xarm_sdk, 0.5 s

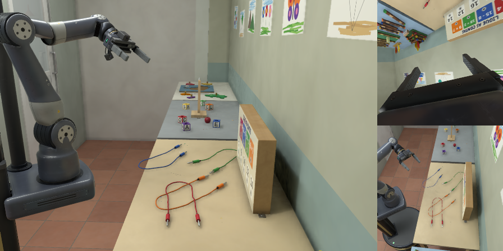R 347 -81 506, 33 -80 -50, 89 44 -13, 110. Base. Camera -140 -1200 612, 52 81 -29, 84 -54 1
arm.set_servo_cartesian([346.9, -80.9, 505.5, -164.8, 59.1, 129.8])
arm.set_gripper_position(850)
base.move(0.0, 0.0, 0.0)

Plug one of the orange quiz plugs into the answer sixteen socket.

arm.set_servo_cartesian([347.5, -80.0, 505.4, -164.7, 59.1, 129.8])
base.move(86.2, 127.5, -6.3)
